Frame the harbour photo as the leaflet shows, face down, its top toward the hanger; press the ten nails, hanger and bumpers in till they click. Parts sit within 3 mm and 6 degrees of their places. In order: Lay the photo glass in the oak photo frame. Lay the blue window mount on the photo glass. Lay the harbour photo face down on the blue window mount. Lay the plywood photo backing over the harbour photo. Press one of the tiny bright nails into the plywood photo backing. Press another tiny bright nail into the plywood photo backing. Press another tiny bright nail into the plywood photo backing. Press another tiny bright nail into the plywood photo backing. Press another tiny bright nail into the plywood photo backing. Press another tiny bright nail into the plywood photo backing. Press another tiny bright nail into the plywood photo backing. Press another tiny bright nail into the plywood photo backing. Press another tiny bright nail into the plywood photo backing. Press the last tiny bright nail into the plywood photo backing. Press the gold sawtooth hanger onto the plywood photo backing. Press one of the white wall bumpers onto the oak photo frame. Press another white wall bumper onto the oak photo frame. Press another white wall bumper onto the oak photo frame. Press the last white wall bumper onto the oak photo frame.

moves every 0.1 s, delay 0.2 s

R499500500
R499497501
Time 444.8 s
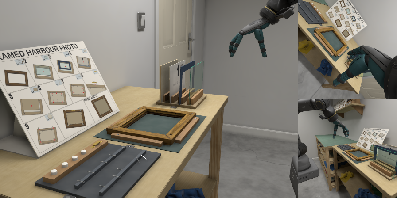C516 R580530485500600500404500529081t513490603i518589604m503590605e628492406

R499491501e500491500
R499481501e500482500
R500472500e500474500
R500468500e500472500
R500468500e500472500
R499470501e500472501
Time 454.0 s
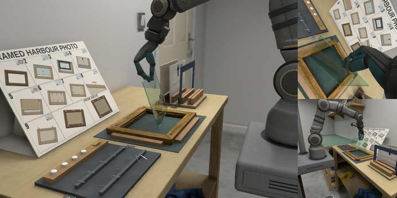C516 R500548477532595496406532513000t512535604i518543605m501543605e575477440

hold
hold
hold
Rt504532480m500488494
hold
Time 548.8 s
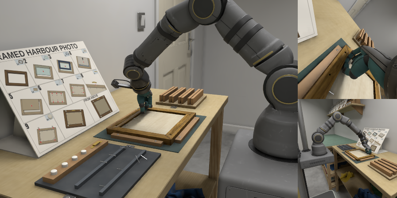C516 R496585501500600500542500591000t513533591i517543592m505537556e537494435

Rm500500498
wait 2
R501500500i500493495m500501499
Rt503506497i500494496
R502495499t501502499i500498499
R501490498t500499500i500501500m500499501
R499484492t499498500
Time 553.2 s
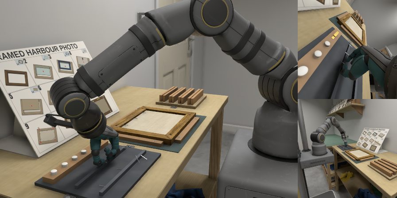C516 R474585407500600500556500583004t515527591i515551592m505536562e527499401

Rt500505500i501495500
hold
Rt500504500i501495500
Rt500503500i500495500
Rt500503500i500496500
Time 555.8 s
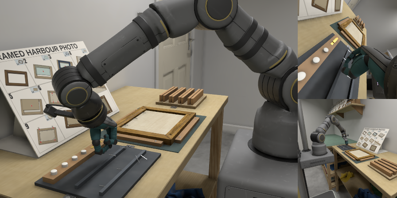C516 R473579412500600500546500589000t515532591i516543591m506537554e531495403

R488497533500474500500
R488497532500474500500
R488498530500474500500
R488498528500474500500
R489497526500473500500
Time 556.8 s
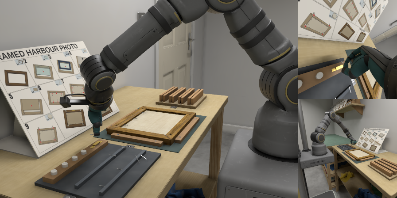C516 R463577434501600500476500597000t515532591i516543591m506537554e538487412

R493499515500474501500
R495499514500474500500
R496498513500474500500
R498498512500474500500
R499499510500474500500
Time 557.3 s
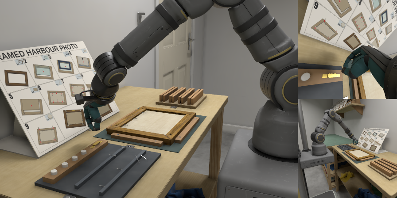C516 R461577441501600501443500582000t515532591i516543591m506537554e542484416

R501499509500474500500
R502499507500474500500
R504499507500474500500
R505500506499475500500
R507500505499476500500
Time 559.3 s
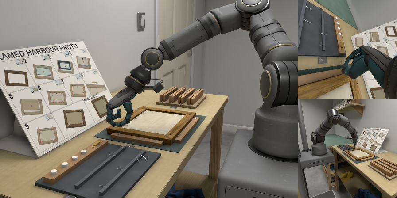C516 R480577448499600502409500459000t515532591i516543591m506537554e577501466

R535502509499473500500
R537502510500473500500
R538502511500473499500
R538503512500474499500
R537503512500475499500
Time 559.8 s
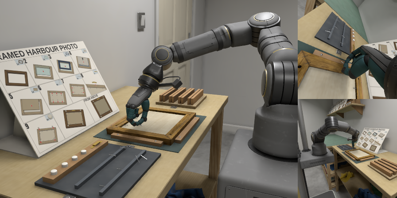C516 R494578451498600501430499429000t515532591i516543591m506537554e588513472

R533506511500478499500
R527509510500482499500
R518513507500488499500
R510516504
R504515502
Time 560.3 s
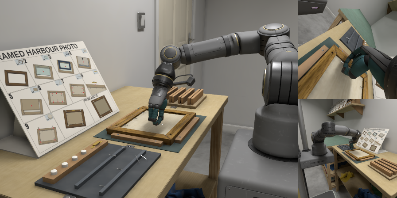C516 R508580456498600501455499411000t515532591i516543591m506537554e595519473

R501513501
R500508500
hold
hold
hold
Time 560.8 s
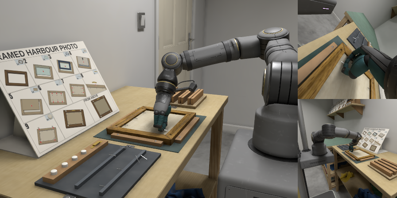C516 R510585456498600500458500409000t515532591i516543591m506537554e594521473

hold
Rt501505497i500497499
hold
R499500500
hold
hold
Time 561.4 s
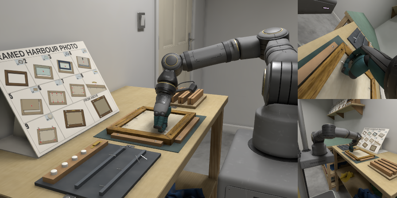C516 R510585456498600501458500409000t515533591i516544592m506537554e594521473

R501500500
R503501500500499500500
R505501499
R505501499
R505500499500500499500
R504500499
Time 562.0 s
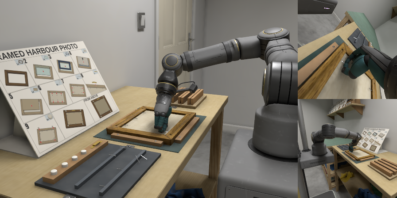C516 R510585456498600501459500409000t515533591i516544592m506537554e595521473

R505500498499500498500
R505501498
R506501498
R506501498
Re505503499
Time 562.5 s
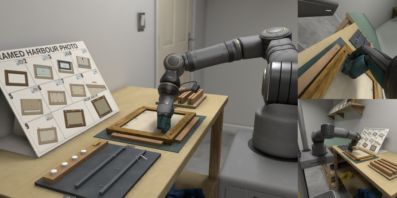C516 R513585455500600500459500409000t515533591i516544592m506537554e596521473

hold
R501500499
hold
hold
Rt500502499i500498499
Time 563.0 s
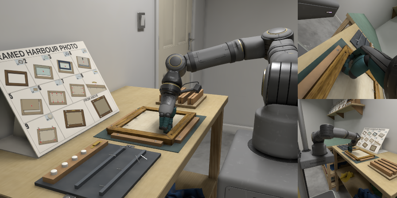C516 R514586455500600500459500409000t515533590i516543592m506537554e598521472

R500500500t500501500i500499500
R499500500t500499500i500501500
R499499500
R498495500
R498490500500501500500t500498500i500502500
R492482497500504500500t500493500i499508500m500500502
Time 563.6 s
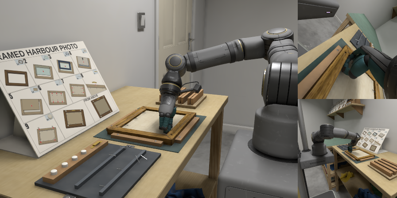C516 R514585455500600500459500409000t515533590i516544592m506537554e597521472

R483478494500509500500t500495500i499507500m500499505
R465477487500518500500t500497500m500499506
R448479481500527500500
R430483476500538500500m500500503
R418485473500547500500
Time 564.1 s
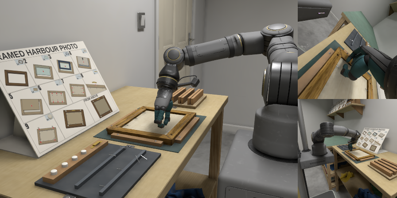C516 R507578453500600500448500415003t515528590i515551592m506536559e593515472

R414488474500553500500m500500502
R417489476500555501500
R426490479501554502500
R437489482501552503500
R449489485502548503500
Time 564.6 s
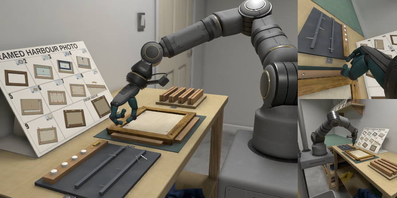C516 R476574443504600500407503464004t515528590i515551592m506536562e567494458

R459488487501545504500e459473422
R468489487502543503500e468485432
R476491485501544503500e473493443
R483494481502548502500e476500450
R491497475502552502500e476505457
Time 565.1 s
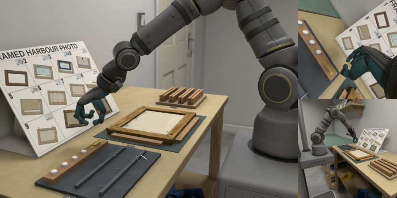C516 R458572437502600499404503527004t515528590i515551592m506536562e549483429

R501501466502558501500
R512504457502562501500
R524507445502565500500
R534510436502565500500
R541512426502563499500
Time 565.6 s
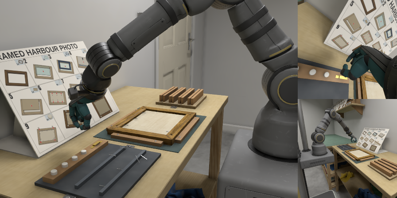C516 R456572424500600498448502586004t515528590i515551592m506536562e539487414

R543513422502560499500
R540515426501551499500
R534516436501542499500
R524518454501529498500
R515519471500519498500
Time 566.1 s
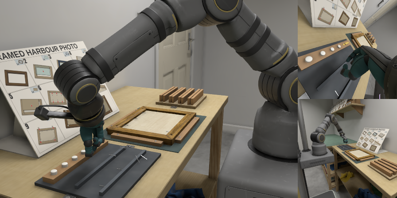C516 R471577395498600499527501596004t515528590i515551592m506536562e530496399

R508517486
R504514494
R502509498
hold
hold
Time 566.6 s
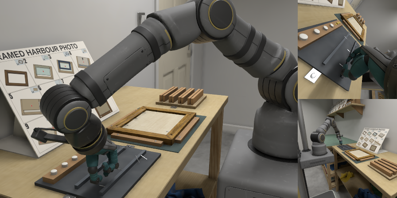C516 R476583385500600500547500588004t515528590i515551592m506536562e527502395

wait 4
R500499502
hold
hold
R501500502
R501500502500501500500
R501501502
R500502502500502500500
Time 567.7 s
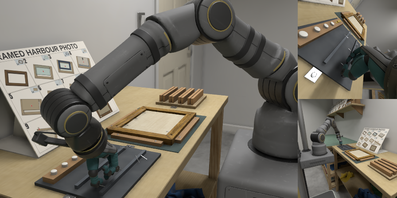C516 R476584385500600500547500588004t515528590i515551592m506536562e527502395

R500505502
R500507502
R500507501
R500506501
hold
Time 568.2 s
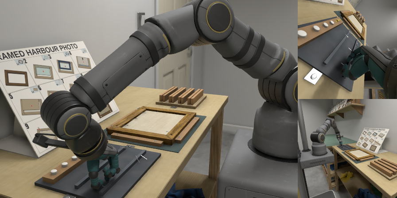C516 R476586385500600500548500587004t515528590i515551592m506536562e526503395

hold
hold
Rt500505500i501495500
hold
hold
Rt500503500i500495500
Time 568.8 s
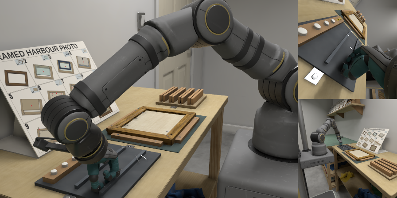C516 R476587385500600500548500587000t515530590i516549592m506536562e526504395

Rt500503500
Rt500503500i500496500
Rt500504500
Rt500501499i500498499
Rt501503498i501496498m500500498
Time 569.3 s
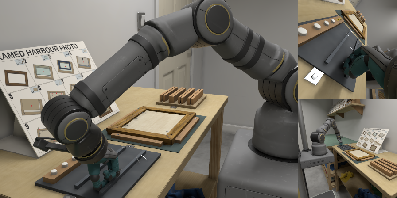C516 R476587385500600500548500587000t515534591i516544592m506536562e526504395

Rm500500497
Rt501504498i501496498
Rm500500497
R500499501m500500497
R500496501
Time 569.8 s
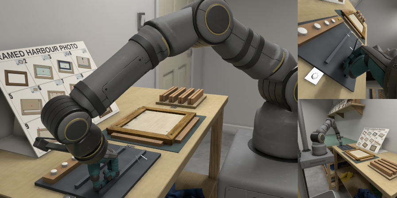C516 R476587385500600500548500587000t515534591i516543592m506536559e526504395

R500491501m500500497e501497504
R500484502
R500479504500499500500
R497479511500495500500m500501499
R494481519500491500500m500501499
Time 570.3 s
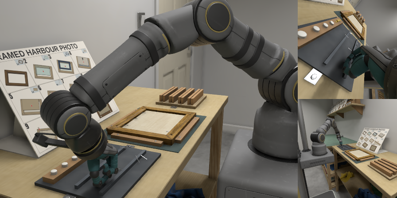C516 R476583385500600500548500588000t515534591i516543592m506536555e527502396

R489485530500485500500
R486488538500480500500
R484491544501477500500
R482492546501475500500
R482492546500474500500
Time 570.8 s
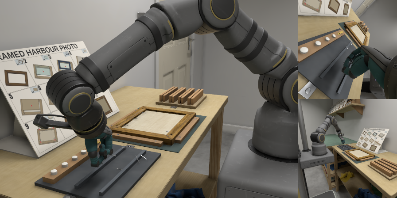C516 R472577397500600500529500596000t515534591i516543592m506537554e530496401

R481493545500474500500
R482493543500474501500
R483494541500474501500
R484494538500474501500
R485494536500474500500
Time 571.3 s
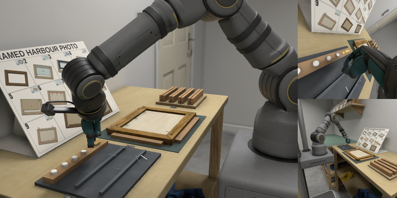C516 R464575414500600500494500600000t515534591i516543592m506537554e535490408

R486494535500474500500
R487494533500474500500
R488495531500474501500
R490496529500474501500
R492496527500474501500
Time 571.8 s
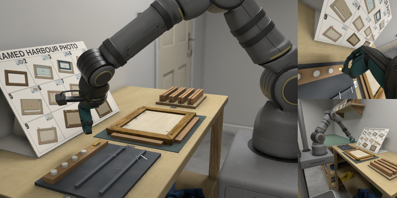C516 R459573428500600500459500591000t515534591i516543592m506537554e539486414

R493496526500474500500
R496497524500474500500
R497497523500474500500
R500498521500474501500
R501498519499475501500
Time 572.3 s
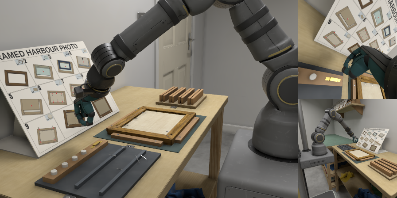C516 R456572438500600500429500570000t515534591i516543592m506537554e544484420

R504499518499476500500
R505499516500477500500
R507499515500478500500
R509500513500478500500
R510500513500479500500
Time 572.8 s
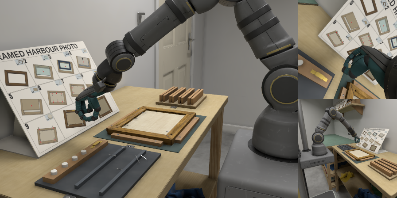C516 R458571444500600500410500543000t515534591i516543592m506537554e548483428

R512501512500479500500
R514501512500479500500e521508540
R515501511499479500500e524512543
R517501512499478501500
R520501512499477501500
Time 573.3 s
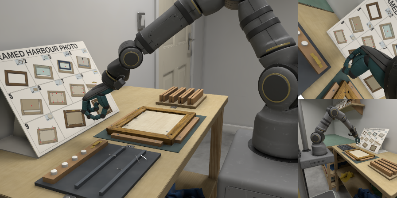C516 R462572449501600500401501515000t515534591i516543592m506537554e555485441

R524501512499476501500
R526501513500475500500
R529502514500474500500
R532503514500474500500
R535504514499473500500
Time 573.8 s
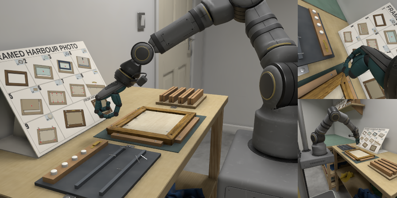C516 R472573453500600500402500482000t515534591i516543592m506537554e568493458

R537504514499474500500
R539505515499473500500
R541505515500474500500
R542506516500473500500
R544506517500474499500
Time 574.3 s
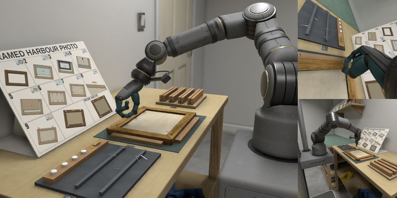C516 R487574459500600500415499448000t515534591i516543592m506537554e583507469

R546507518500473499500
R547507519500474499500
R548508520499474499500
R547508521499475499500
R541510519500478498500e515517502
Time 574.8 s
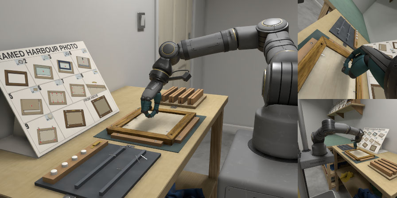C516 R505577466499600500439499421000t515534591i516543592m506537554e594516472

R533512516500483498500e509514502
R522515510500489498500
R512517506500494499500
R505516502500497499500
R502513501
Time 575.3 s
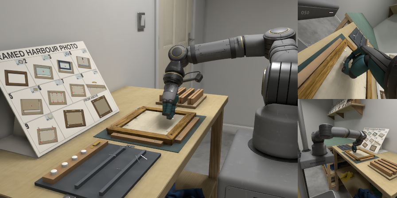C516 R518582472500600499458499409000t515534591i516543592m506537554e599522472

R500508500
R500504500
hold
hold
hold
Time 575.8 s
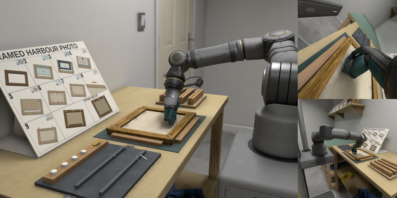C516 R518585472500600499459500409000t515534591i516543592m506537554e598523472

hold
hold
R499500499
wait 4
R501500500
R502500499501499501500
R504500499
R504500498
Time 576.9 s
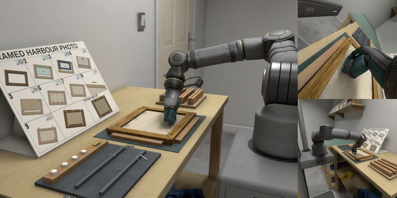C516 R518585472500600499459500409000t515534591i516543592m506537554e599523472

R504500498
R504501498
R504501499
hold
R503501500
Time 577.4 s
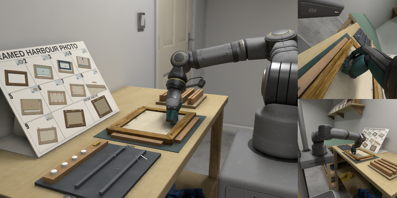C516 R520585471500600500459500409000t515534591i516543592m506537554e601522472

hold
hold
hold
R500500500
hold
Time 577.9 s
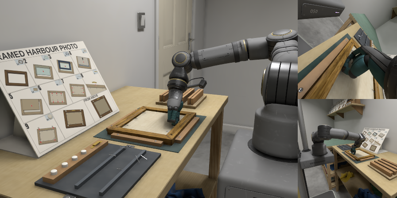C516 R521586471500600500459500409000t515534591i516543592m506537554e601522471

hold
hold
R500500500
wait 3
Rt500502499i500497498
Rt500501500i500499500
Rt500499500i500501500
Rt500498500i500502500
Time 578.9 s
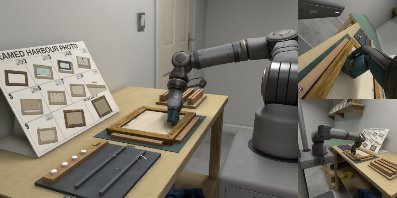C516 R521585471500600500459500409000t515534591i516543592m506537554e601522471

Rt500497500i500503500
Rt500496500i500503500
Rt501496500i500505500
Ri500505500
Rt501497500
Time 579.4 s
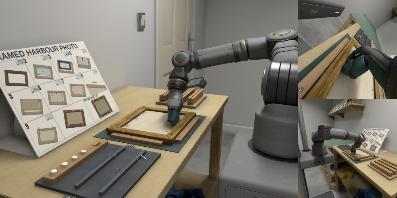C516 R521586471500600500459500409000t515531591i516546591m506537554e601522471

Rt500498500i500503501
hold
R498500501t500499500
R496500501
R494500502i500500501
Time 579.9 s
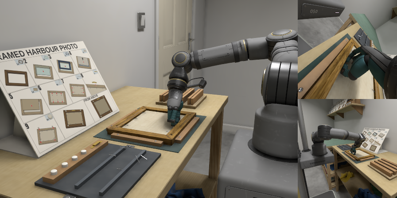C516 R521585471500600500459500409004t515528590i516550592m506537554e601522472

R493500502500501499500t500501500
R492500503t500502500
R492500503i499499500
R493500503
hold
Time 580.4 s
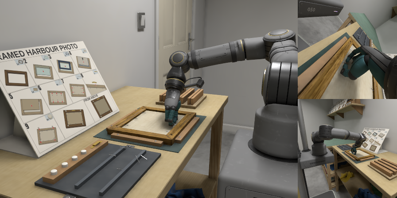C516 R518585472501600500459500409002t515529590i516550592m506537554e598522472

hold
hold
Rt499504500i500495500m499499508
hold
Ri501495500
Rt500504500i500496499
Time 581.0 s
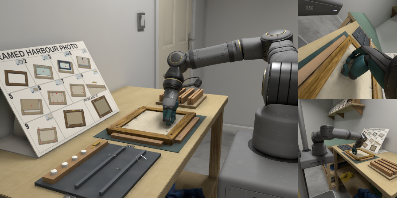C516 R517585472501600500459500409000t515531591i515547592m505536558e597523473

R501500499t500504500m500501501
R503500498t500502500i500499500
R505499497t501502498i501497498m500500499
R506500497i501496498m500500498
R507500497m500500497
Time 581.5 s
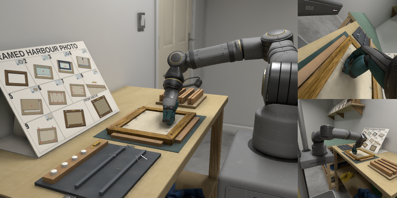C516 R518585472500600500459500409000t514534591i516544592m505536562e598522472

R508500497t501503498i500496498
R509499497t502506497i501494497m500500497
R500500500t503507497i501493496
R498500501m500500497
Rt505507496
